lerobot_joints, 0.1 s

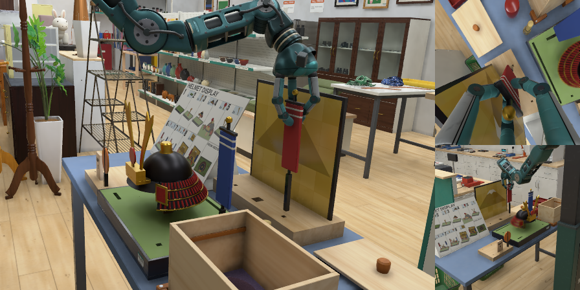R joints 17 38 70 -36 -75 -139, 586 -251 1032, -1 -18 -98, -48 86 -15, 2, tips 0 -7 150, 13 8 152, -5 3 151. Torso joints 813. Base. Camera -27 -951 1208, 49 83 -26, 86 -50 5
{"j1.pos": 17.5, "j2.pos": 37.8, "j3.pos": 70.5, "j4.pos": -36.2, "j5.pos": -74.6, "j6.pos": -139.0, "grip.pos": 1, "thumb_x.pos": 0.0, "thumb_y.pos": -6.7, "thumb_z.pos": 149.9, "index_x.pos": 13.3, "index_y.pos": 7.7, "index_z.pos": 152.1, "middle_x.pos": -5.2, "middle_y.pos": 3.0, "middle_z.pos": 150.8, "t1.pos": 813.1, "forward.pos": 0.0, "left.pos": 0.0, "turn_left.pos": 0.0}

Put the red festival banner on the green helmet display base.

{"j1.pos": 17.5, "j2.pos": 38.3, "j3.pos": 72.0, "j4.pos": -35.9, "j5.pos": -76.2, "j6.pos": -140.2, "grip.pos": 15, "thumb_x.pos": 0.0, "thumb_y.pos": 13.5, "thumb_z.pos": 136.3, "index_x.pos": -17.5, "index_y.pos": -10.6, "index_z.pos": 128.0, "middle_x.pos": 21.9, "middle_y.pos": -13.0, "middle_z.pos": 126.9, "t1.pos": 813.1, "forward.pos": 0.0, "left.pos": 0.0, "turn_left.pos": 0.0}
